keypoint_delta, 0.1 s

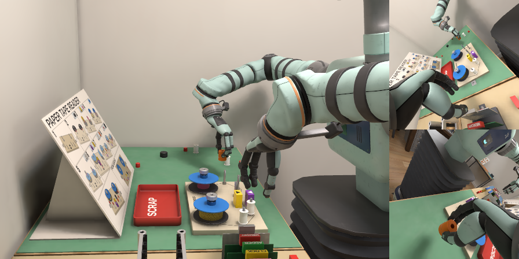R 98 357 1129, -1 100 1, 46 1 -89, 20, tips 13 22 104, 20 55 105, 6 54 105. L 125 266 644, 0 100 0, 42 0 -91, 33, tips 13 -17 104, 18 -62 105, 3 -62 105. Base. Camera 438, 1 25 97, 100 -3 0

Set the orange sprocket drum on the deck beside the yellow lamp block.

R507490449505500483496499513t500509498i500496499m499495499 L500500500497500504501500496t500500500i500500500m500500500 B500500500
